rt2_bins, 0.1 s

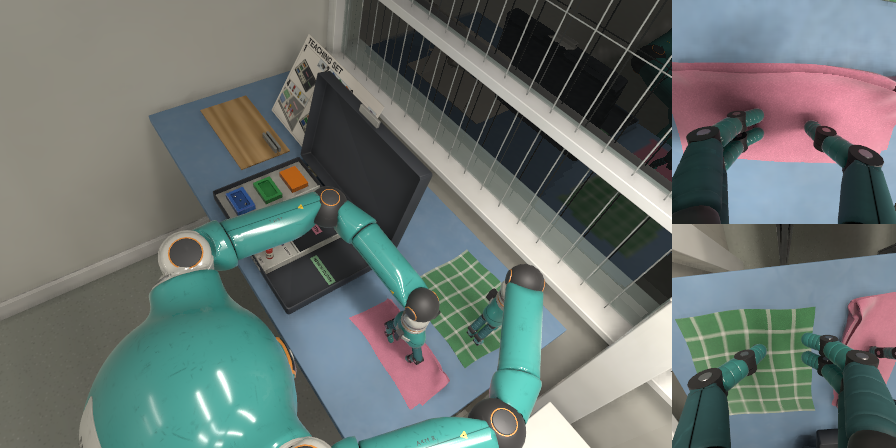R 632 -168 99, -1 0 -100, -100 4 1, 38, tips 0 -28 145, 12 27 146, -12 27 147. L 463 -74 20, 1 1 -100, -4 -100 -1, 44, tips 0 31 145, 12 -30 147, -12 -30 146. Base. Camera 5 -327 1129, 38 47 -80, 84 -54 7

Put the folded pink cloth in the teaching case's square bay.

0 128 128 128 128 128 128 178 128 128 128 128 128 128 128 128 128 128 128 127 128 128 128 165 128 128 128 128 128 128 128 128 128 128 128 128
